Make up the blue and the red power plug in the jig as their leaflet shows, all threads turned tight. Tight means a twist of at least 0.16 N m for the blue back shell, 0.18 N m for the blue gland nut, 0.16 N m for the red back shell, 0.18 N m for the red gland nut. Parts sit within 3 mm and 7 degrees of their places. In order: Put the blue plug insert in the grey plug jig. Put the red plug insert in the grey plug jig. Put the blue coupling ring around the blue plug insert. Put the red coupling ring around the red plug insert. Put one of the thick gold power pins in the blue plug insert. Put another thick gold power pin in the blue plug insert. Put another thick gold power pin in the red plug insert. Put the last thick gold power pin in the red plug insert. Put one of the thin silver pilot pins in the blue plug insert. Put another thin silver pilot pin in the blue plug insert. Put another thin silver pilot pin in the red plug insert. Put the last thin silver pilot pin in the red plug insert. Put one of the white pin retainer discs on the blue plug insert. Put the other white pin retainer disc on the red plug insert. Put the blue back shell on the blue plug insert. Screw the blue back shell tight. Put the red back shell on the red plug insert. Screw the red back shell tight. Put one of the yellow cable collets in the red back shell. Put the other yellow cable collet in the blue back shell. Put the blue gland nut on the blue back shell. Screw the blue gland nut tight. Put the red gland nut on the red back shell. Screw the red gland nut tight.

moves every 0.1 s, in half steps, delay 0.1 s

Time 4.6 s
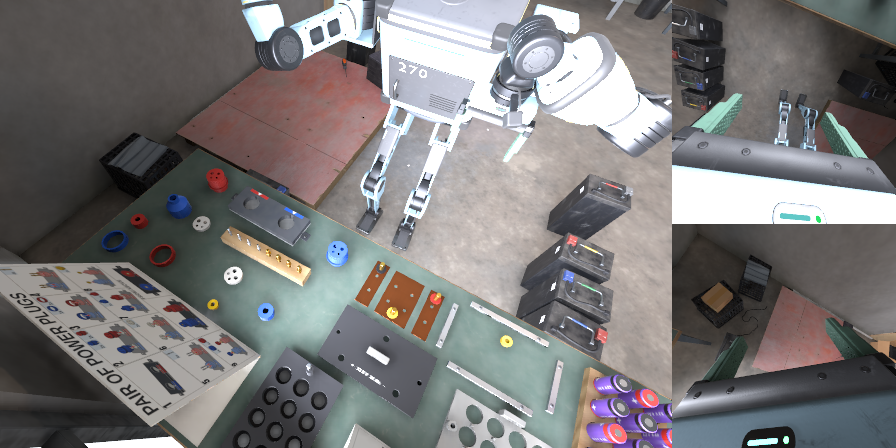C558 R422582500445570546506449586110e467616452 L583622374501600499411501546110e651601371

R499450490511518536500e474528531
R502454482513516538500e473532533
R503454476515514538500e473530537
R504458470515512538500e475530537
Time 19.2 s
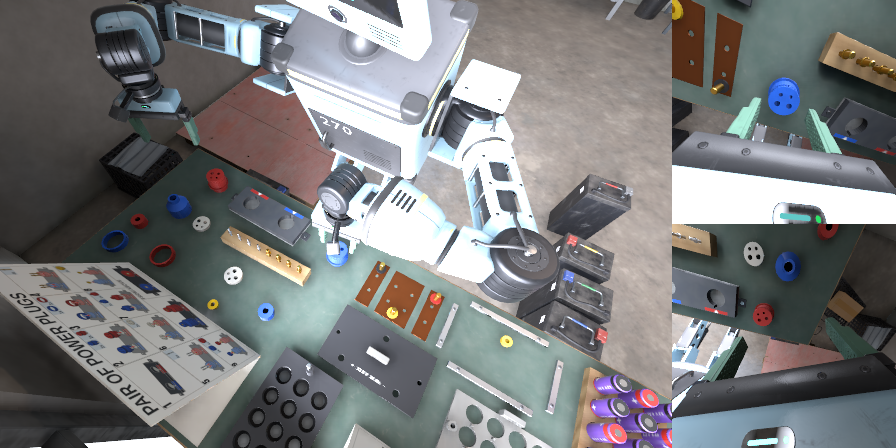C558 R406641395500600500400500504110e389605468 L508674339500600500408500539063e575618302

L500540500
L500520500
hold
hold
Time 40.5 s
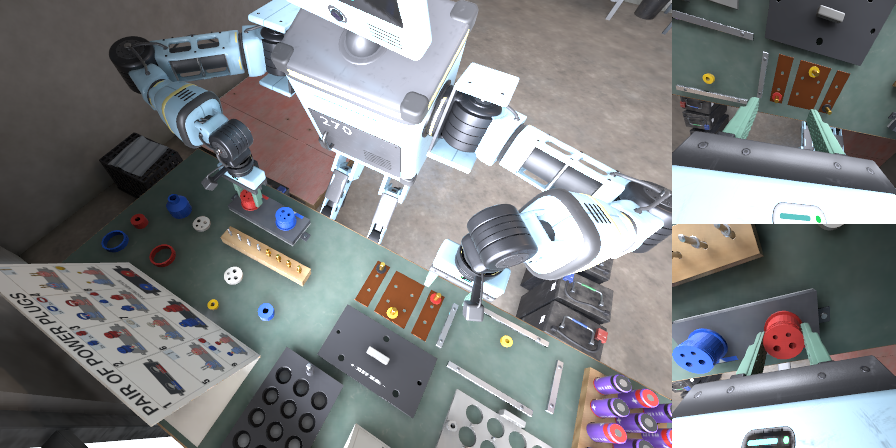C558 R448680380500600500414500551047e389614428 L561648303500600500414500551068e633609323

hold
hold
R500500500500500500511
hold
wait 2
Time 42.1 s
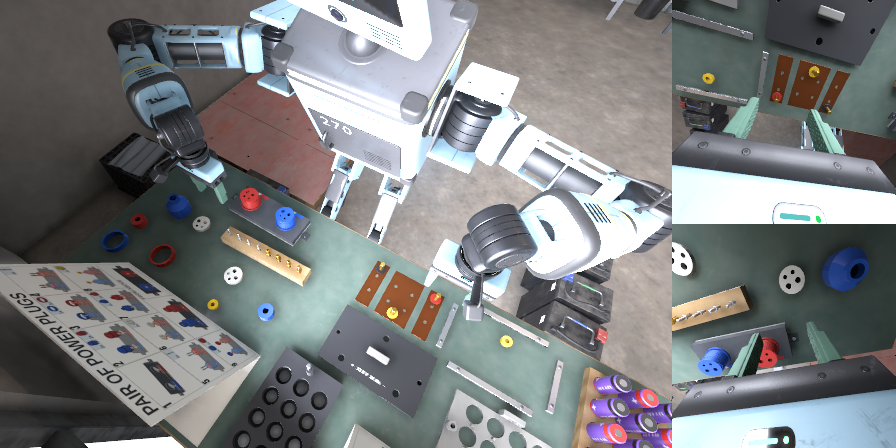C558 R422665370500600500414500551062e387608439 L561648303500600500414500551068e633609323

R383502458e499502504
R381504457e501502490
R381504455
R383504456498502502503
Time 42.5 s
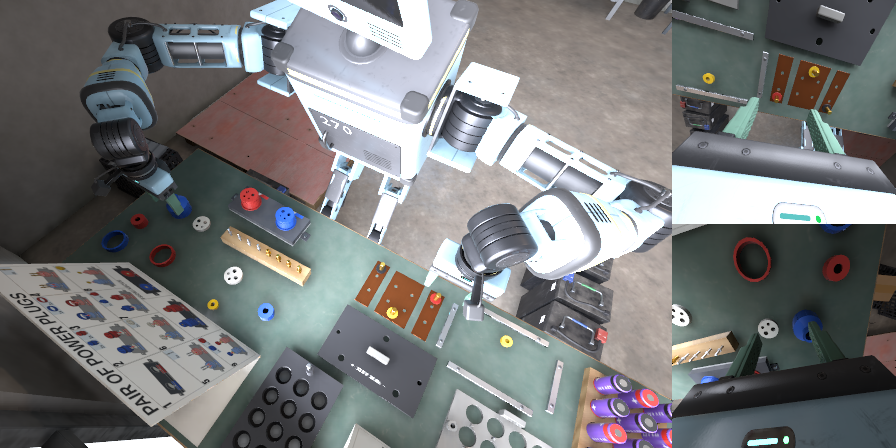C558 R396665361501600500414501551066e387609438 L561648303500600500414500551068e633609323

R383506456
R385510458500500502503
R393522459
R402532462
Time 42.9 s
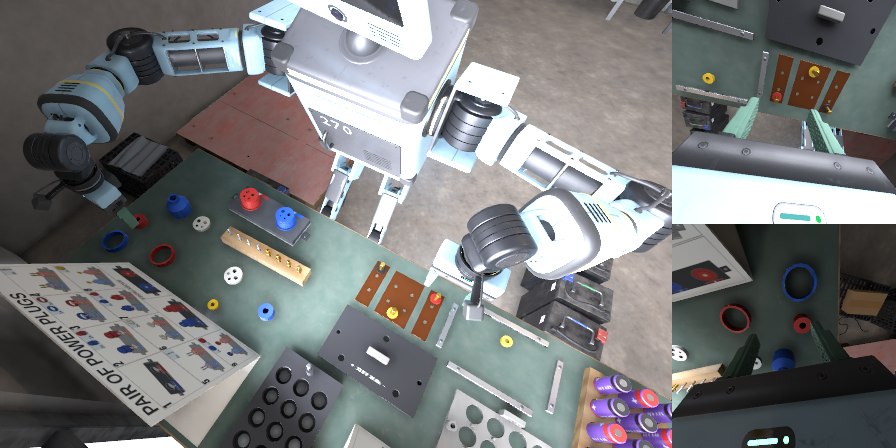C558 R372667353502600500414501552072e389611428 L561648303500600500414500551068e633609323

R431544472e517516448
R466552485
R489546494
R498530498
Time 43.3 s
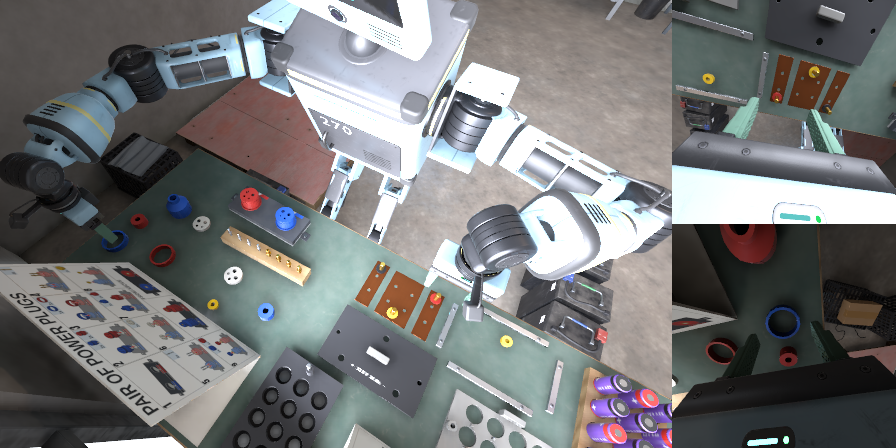C558 R362678349501600500414501552072e392615420 L561648303500600500414500551068e633609323

R500516498
hold
hold
hold
hold
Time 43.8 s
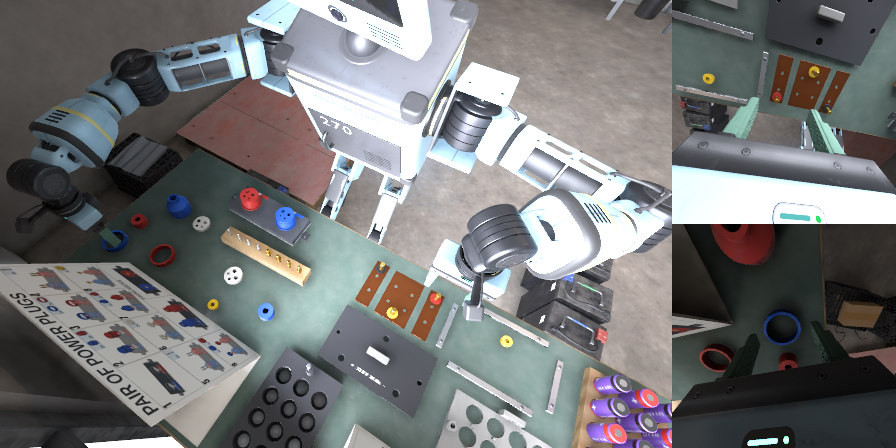C558 R362679349501600500414501552072e392616420 L561648303500600500414500551068e633609323

R508518501
R512536504
R508542503
R502532500500500502500
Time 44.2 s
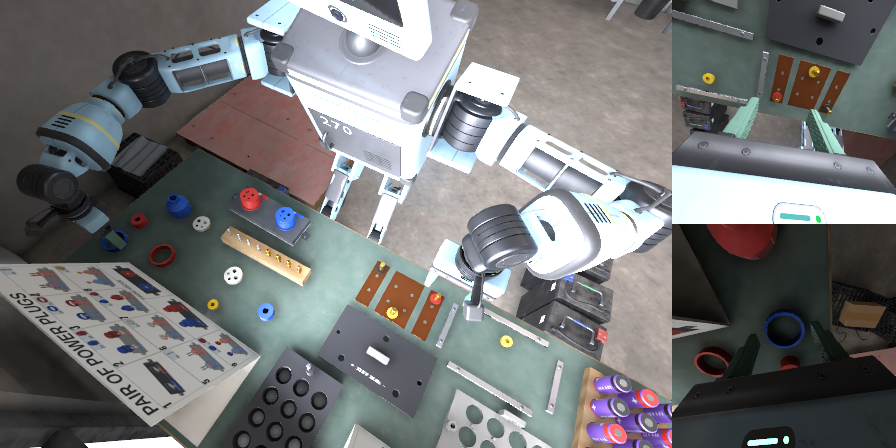C558 R363685349501600500414501552072e391619420 L561648303500600500414500551068e633609323

R500518500
R500506500500500500500
R500500500
hold
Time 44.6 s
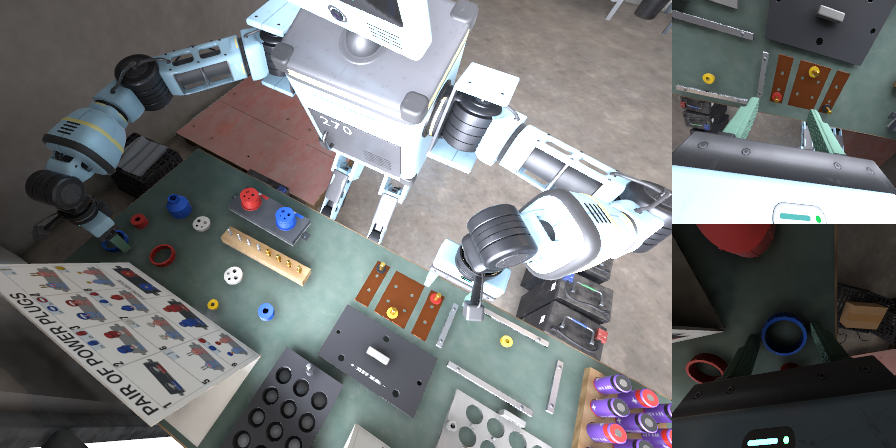C558 R364687349500600500414500552072e392620420 L561648303500600500414500551068e633609323

hold
R500500500500500500460
R500500500500500500460
R500500500500500500460
R500500500500500500460
R500500500500500500490
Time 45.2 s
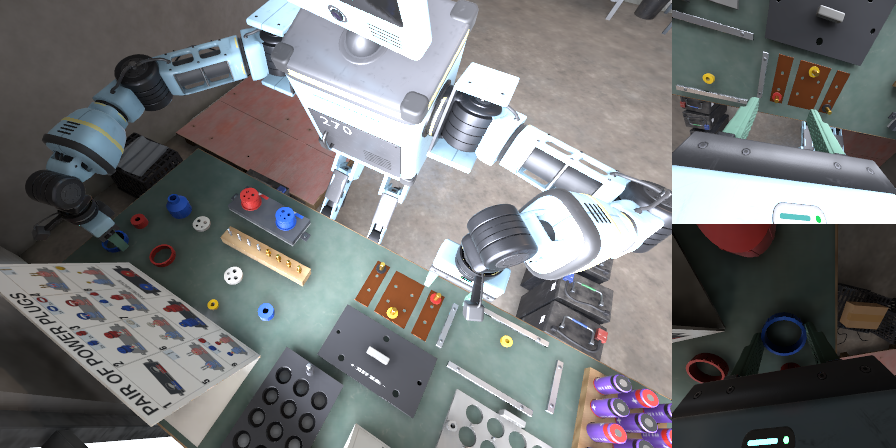C558 R364687349500600500414500552057e392620420 L561648303500600500414500551068e633609323

R500500500500500500490
R500500500500500500490
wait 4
R502470500
R508436501e494466511
R530410504e491452523
R559404508e489452533
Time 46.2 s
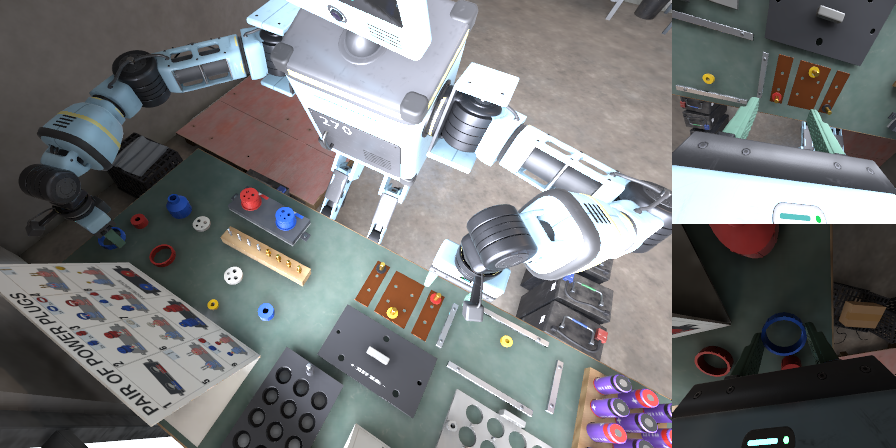C558 R365678349500600500414500552057e390614423 L561648303500600500414500551068e633609323

R589418512
R611442515
R625466517
R631484518e498486514
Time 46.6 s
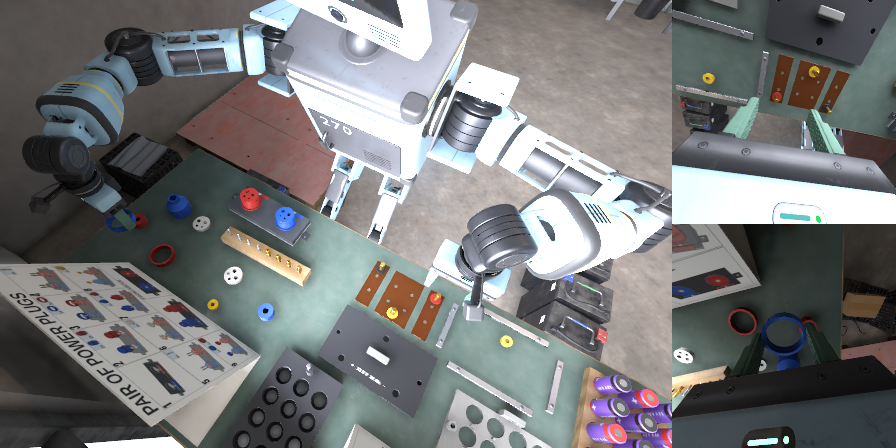C558 R385663352499600499414500552057e388608430 L561648303500600500414500551068e633609323

R635492518
R635496518
R633498518
R633496518e508492469
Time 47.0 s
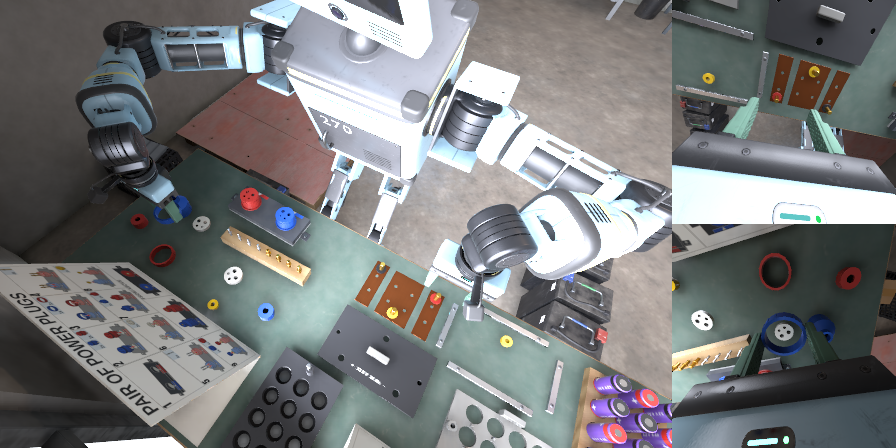C558 R414661356499600499414500552057e389606429 L561648303500600500414500551068e634609323

R635496516e514486456
R635496516e520486444
R635496516e525486437
R635502518e535492424
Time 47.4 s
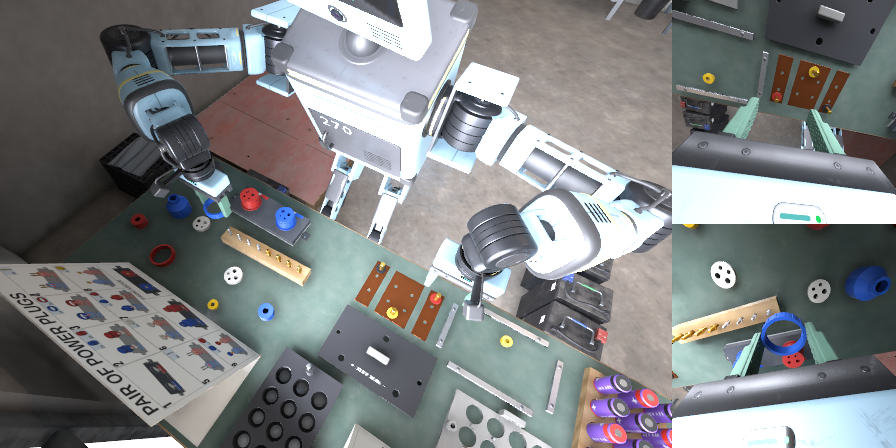C558 R442660360499600500414499552057e393603417 L561648303500600500414500551068e633609323

R633506518e544492417
R625520517e550498416
R591538512
R554552507
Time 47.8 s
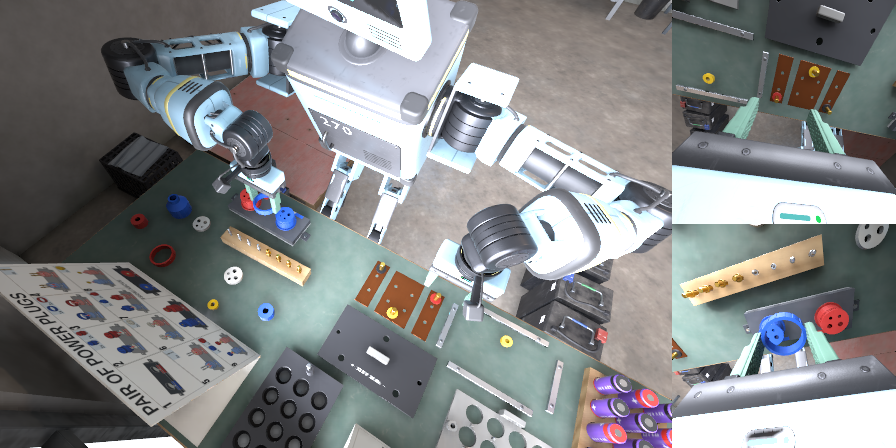C558 R469663364499600500414499552057e403603400 L561648303500600500414500551068e633609323

R522546503
R506530501
R500514500
hold
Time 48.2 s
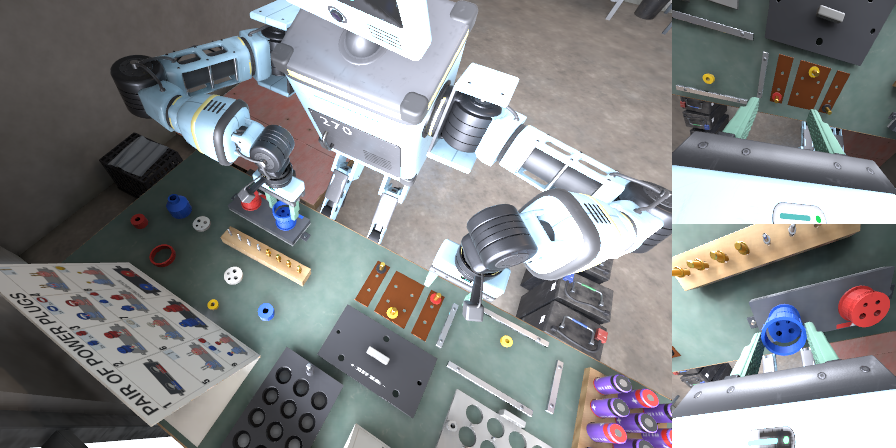C558 R474671364500600500414500552057e404607398 L561648303500600500414500551068e633609323

hold
R500500500
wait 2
R500502500
R498506502
R498508502
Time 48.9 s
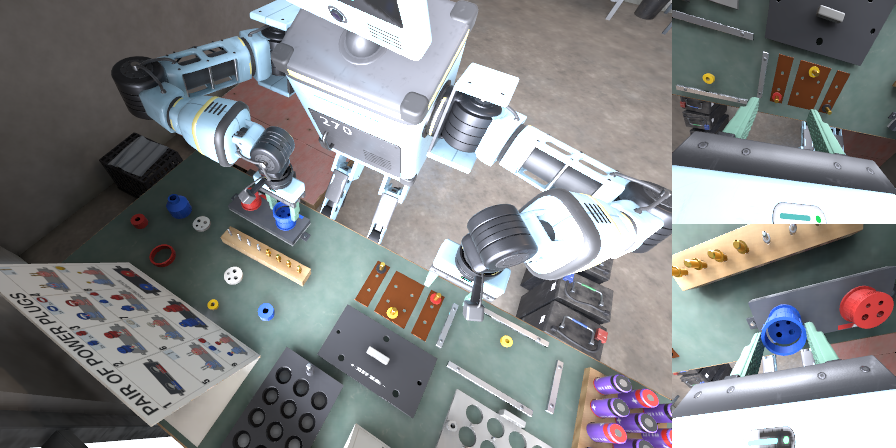C558 R474672364500600500414500552057e404607398 L561648303500600500414500551068e633609323

hold
R500504500
R500504500
R500504500
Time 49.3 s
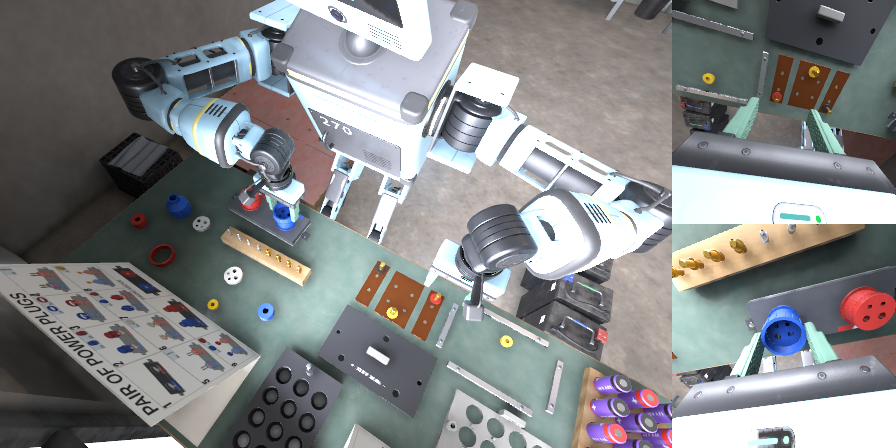C558 R473673365500600500414500552057e404608398 L561648303500600500414500551068e633609323

R500504500
R500506500
R500508500
R500508500
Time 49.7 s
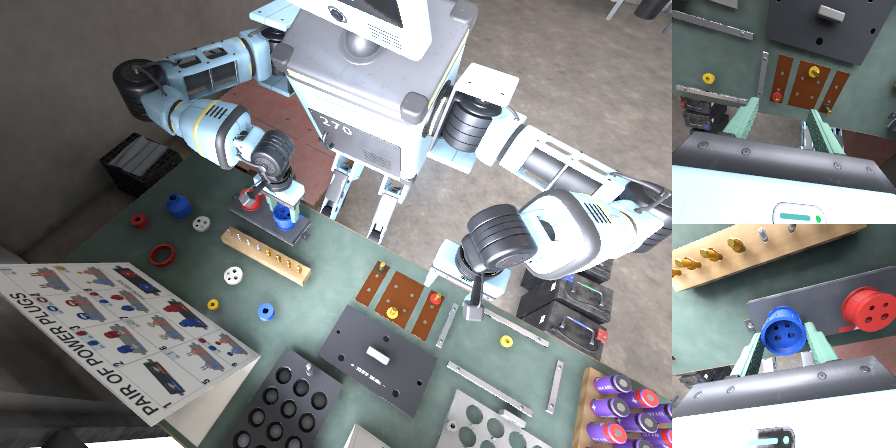C558 R473674365500600500414500552057e404609398 L561648303500600500414500551068e633609323

R500510500
R500510500
R500510500
R500512500
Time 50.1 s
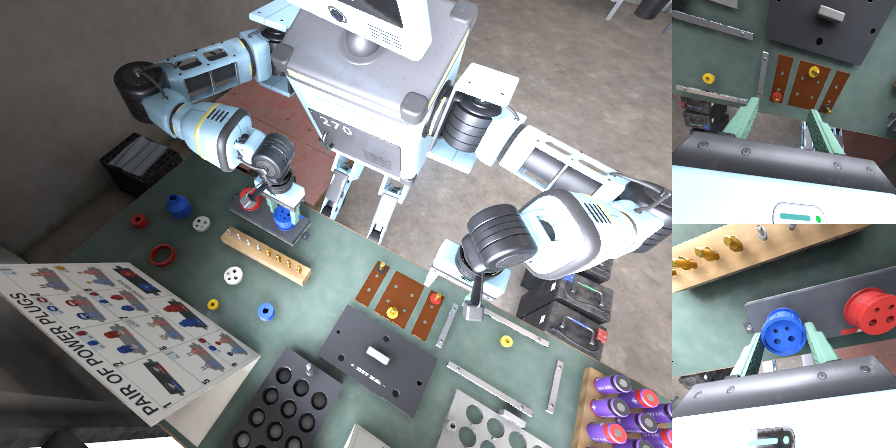C558 R473676365500600500414500552057e404610398 L561648303500600500414500551068e633609323

R500512500
R500510500
R500510500
R500510500
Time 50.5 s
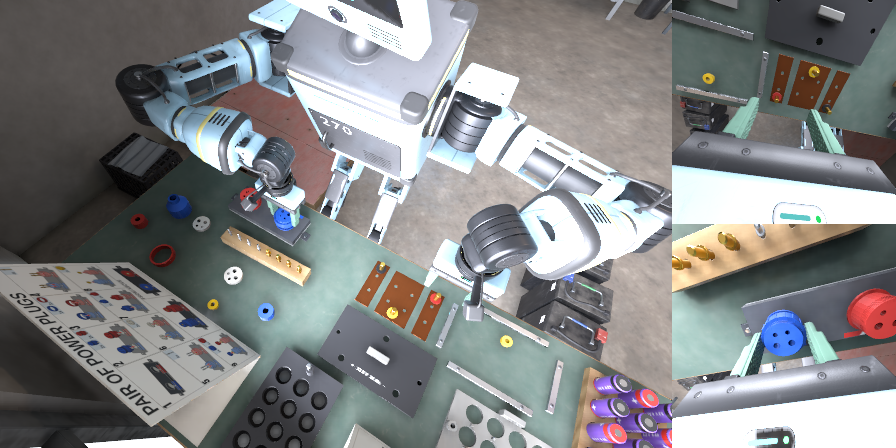C558 R473679365500600500414500552057e404612397 L561648303500600500414500551068e633609323

R500510500
R500508500
R500506500
R500504500
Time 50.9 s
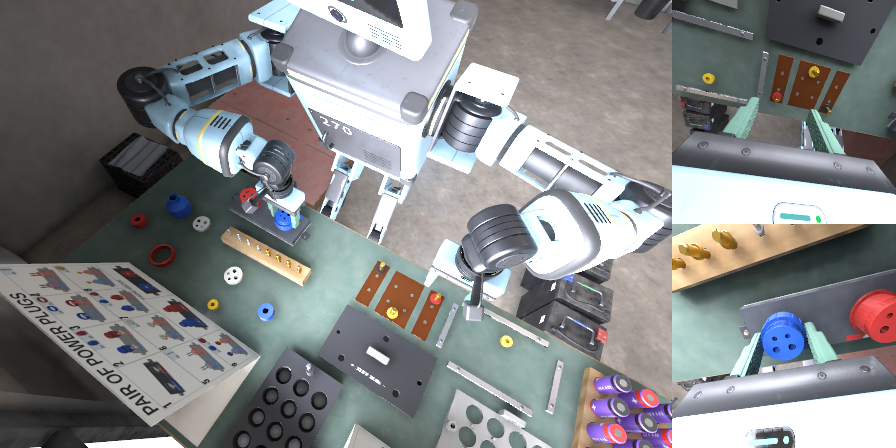C558 R473681364500600500414500552057e404613397 L561648303500600500414500551068e633609323

hold
R500504500
hold
R500500500
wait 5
R500500500500500500511
hold
hold
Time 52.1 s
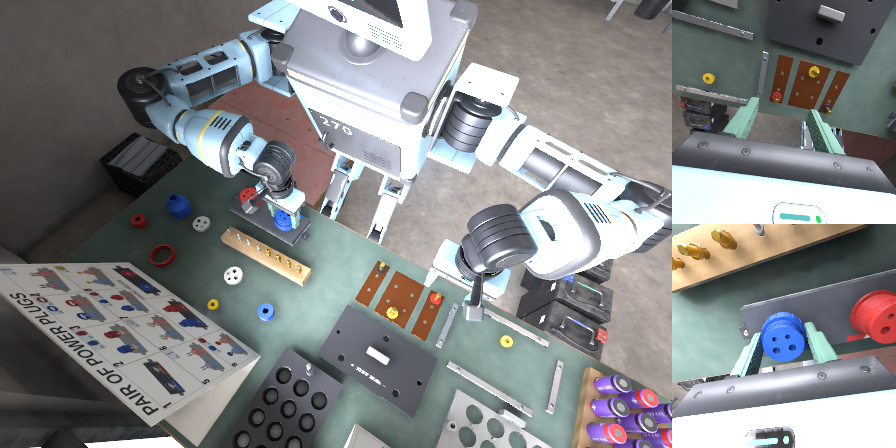C558 R473681364500600500414500552068e404613397 L561648303500600500414500551068e633609323

hold
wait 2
R500472500
R494442497
R463432487
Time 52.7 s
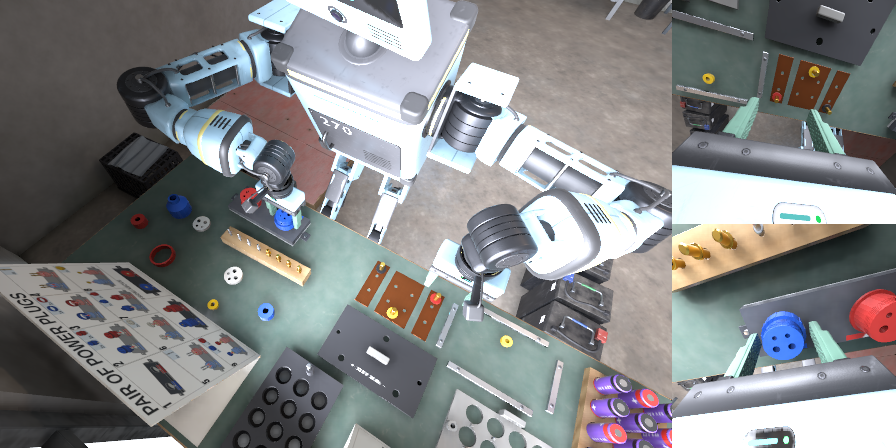C558 R473676364500600500414500552068e404610398 L561648303500600500414500551068e633609323

R429438476
R400458466
R384482462
R378496461e473500553
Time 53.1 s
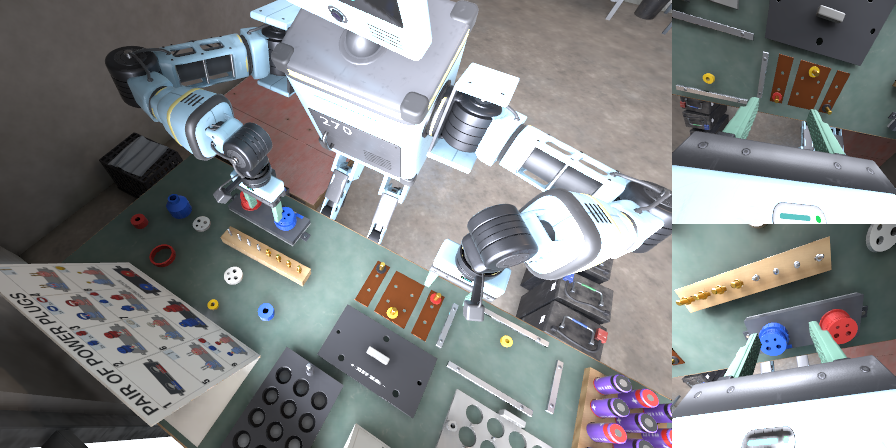C558 R457665359500600500414500552068e396606410 L561648303500600500414500551068e633609323

R378500459e478500545
R380500459e483504536
R380504461500500500503e489508525
R378506459e494506513
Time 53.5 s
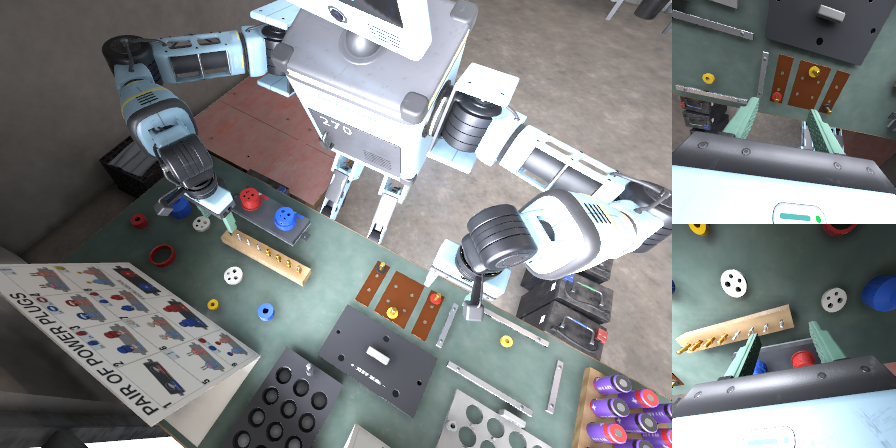C558 R430665350501600500414501552068e392607418 L561648303500600500414500551068e633609323

R378510459500500502500
R382518462
R392530463
R425546474
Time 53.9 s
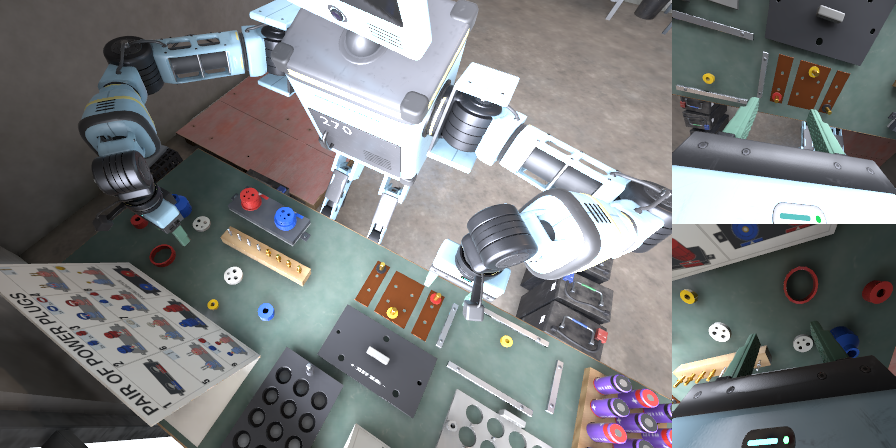C558 R404668342501600500414501552071e393610418 L561648303500600500414500551068e633609323

R463556487
R489546494
R498528498
R500512500
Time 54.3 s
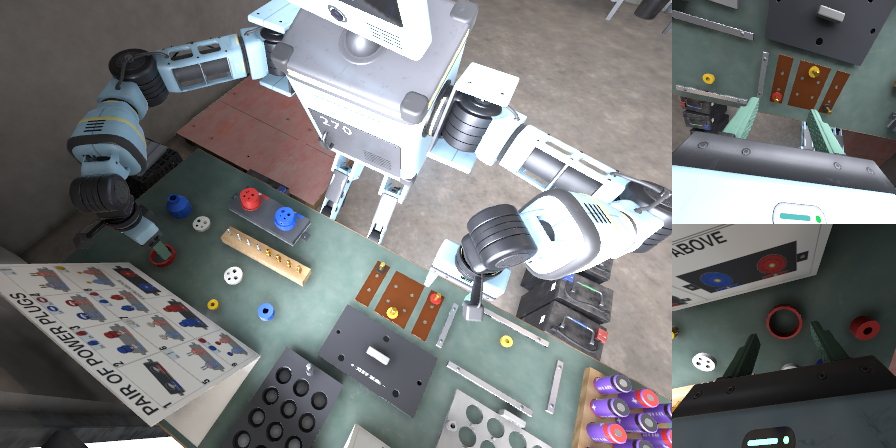C558 R397678339500600500414500552071e393615416 L561648303500600500414500551068e633609323

R500506500
hold
hold
hold
R502520500e500502498
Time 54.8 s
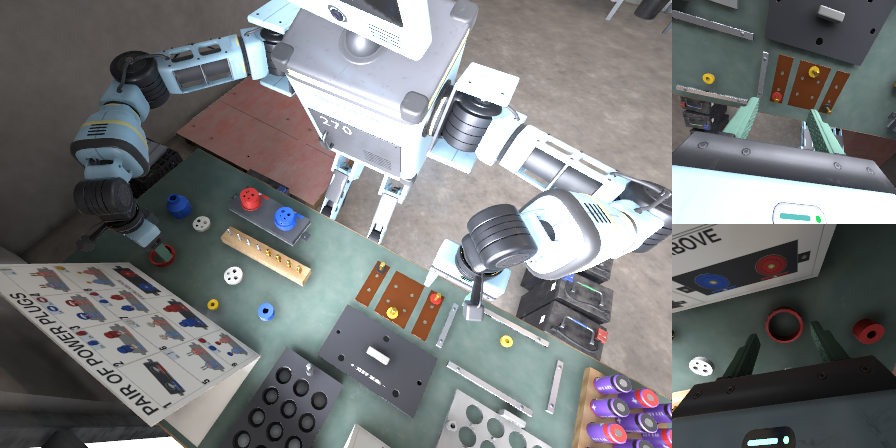C558 R397679339500600500414500552071e393615416 L561648303500600500414500551068e633609323

R502540502e501510496
R501544504
R500532502
R500518500
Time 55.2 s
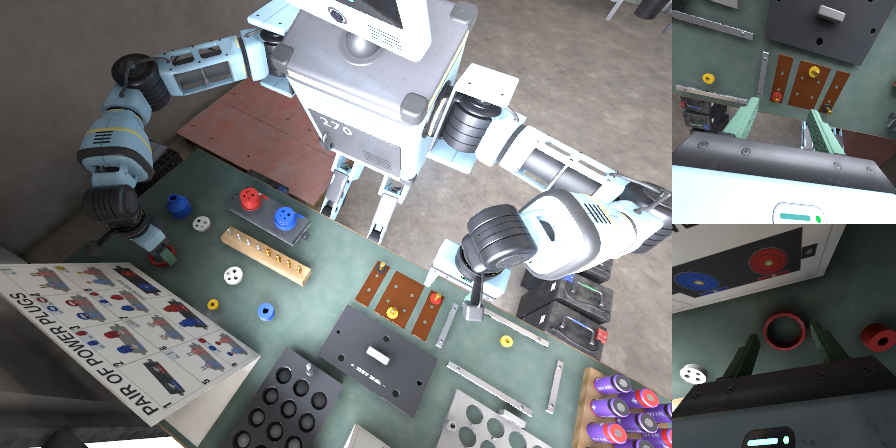C558 R397686339500600500414500552071e393618416 L561648303500600500414500551068e633609323

hold
hold
hold
R500500500500500500460
R500500500500500500460
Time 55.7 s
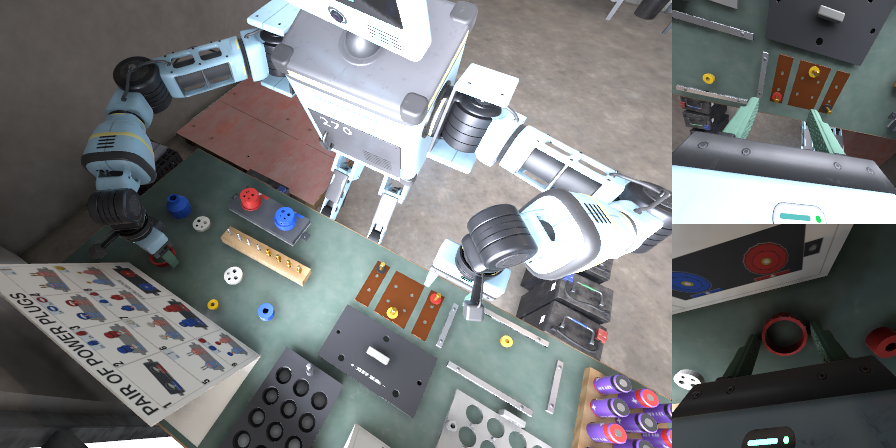C558 R397688339500600500414500552071e393618415 L561648303500600500414500551068e633609323

R500500500500500500460
R500500500500500500460
R500500500500500500490
R500500500500500500490
R500500500500500500490
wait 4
R502470502
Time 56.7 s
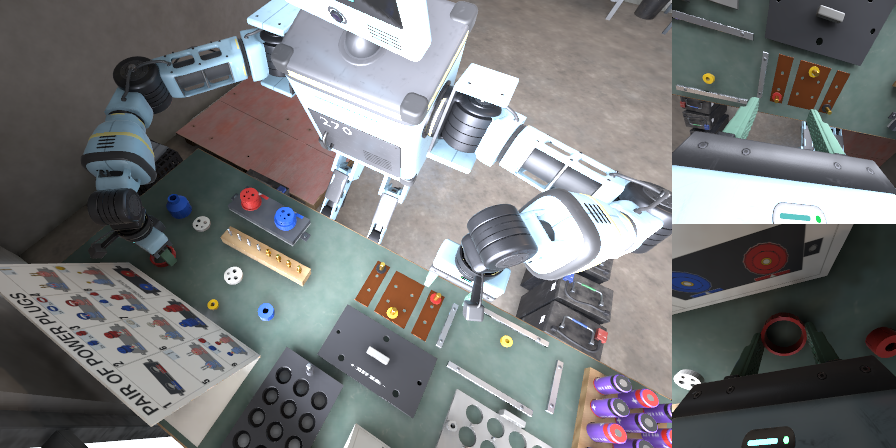C558 R397688339500600500414500552058e393618415 L561648303500600500414500551068e633609323

R505436505
R524410517
R544402534e490450529
R568414552
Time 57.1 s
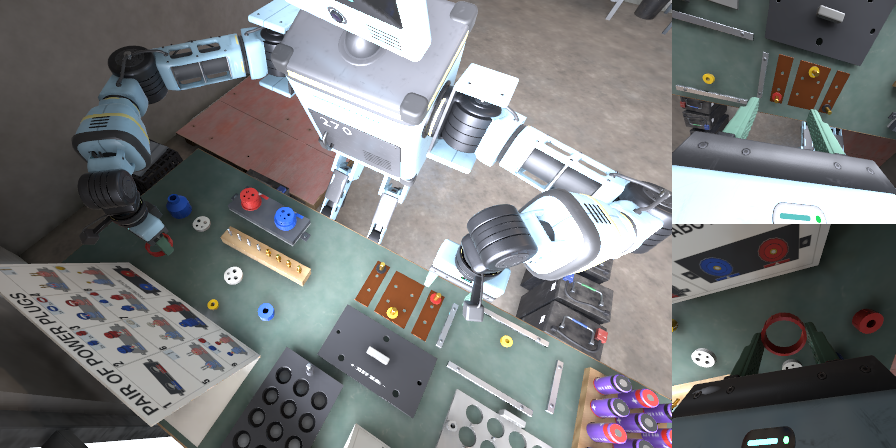C558 R402670343500600500414500552058e391610420 L561648303500600500414500551068e633609323

R586438566
R598466578
R602478581e491484535
R604488583e494484527
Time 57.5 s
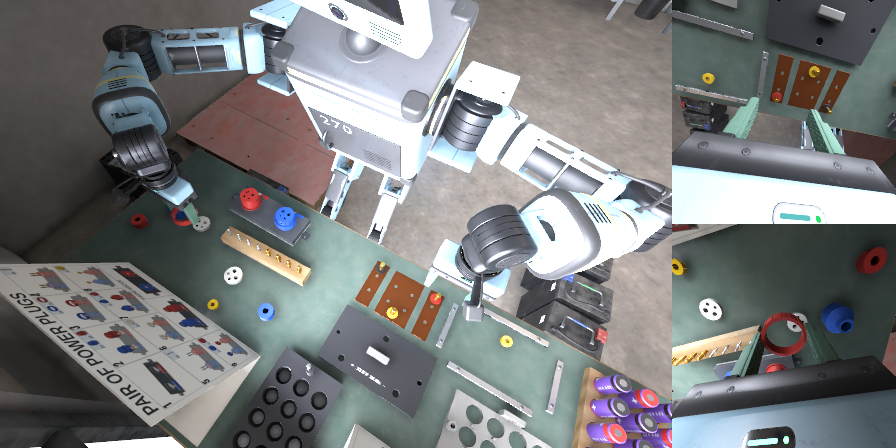C558 R422661359499600499414500552058e389605429 L561648303500600500414500551068e634609323

R604496583
R604508581
R597522576
R567538554
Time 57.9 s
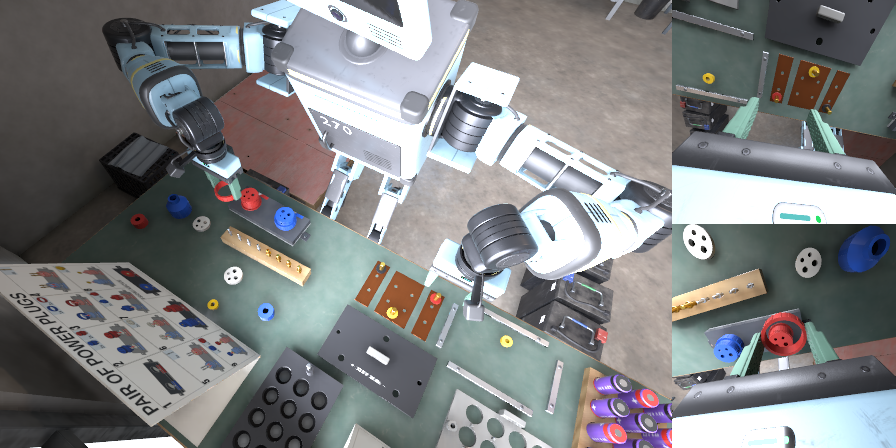C558 R443662376499600499414500552058e389605431 L561648303500600500414500551068e633609323

R537548527
R515542510e501514492
R504528503
R500514500
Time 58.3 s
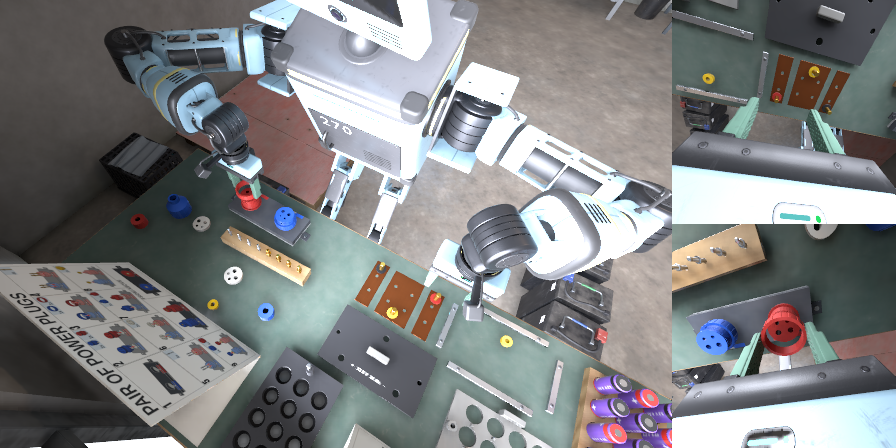C558 R448670380500600500414500552058e389608429 L561648303500600500414500551068e633609323

hold
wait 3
R500502500
R500506500
R502506500
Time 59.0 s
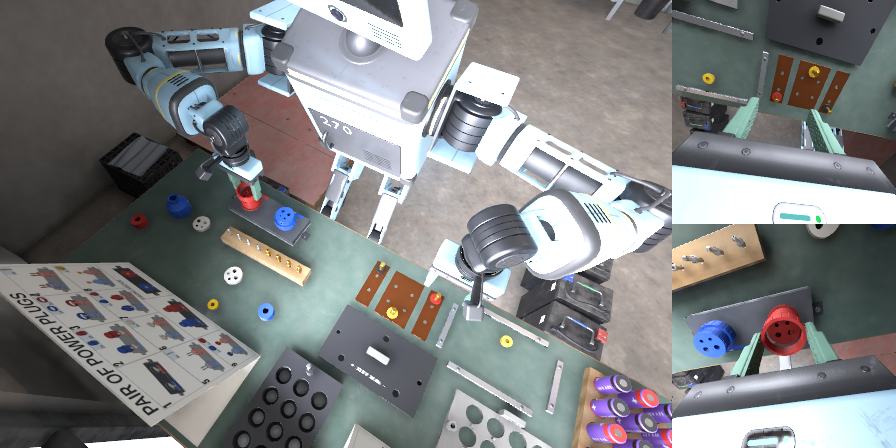C558 R448672380500600500414500552058e389609429 L561648303500600500414500551068e633609323

R502504500
R500502500
R500504500
hold
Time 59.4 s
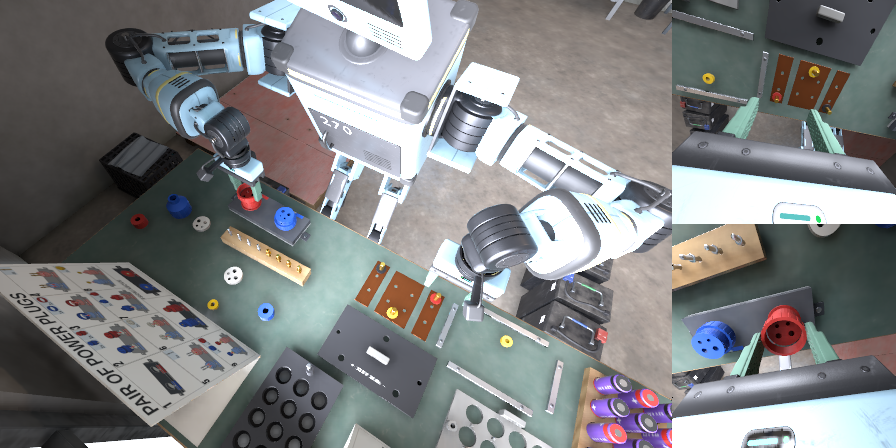C558 R448672380500600500414500552058e389610429 L561648303500600500414500551068e633609323

R500504500
R500504500
R500504500
R500506500
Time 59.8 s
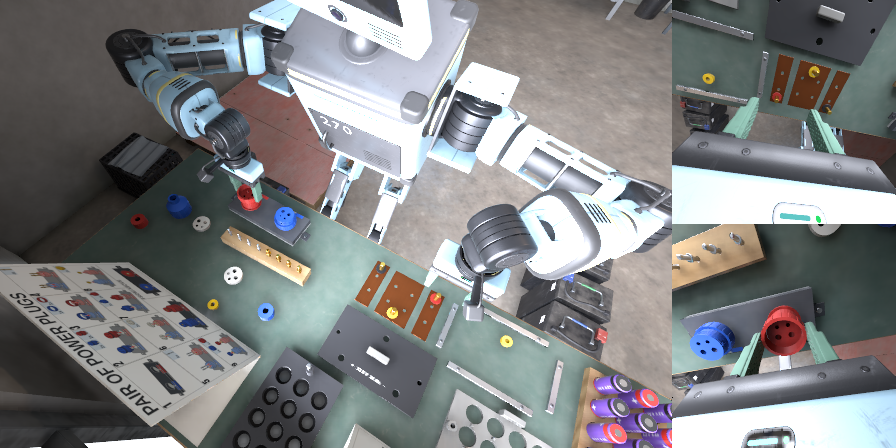C558 R448673380500600500414500552058e389610429 L561648303500600500414500551068e633609323

R500508500
R500510500
R500510500
R500510500
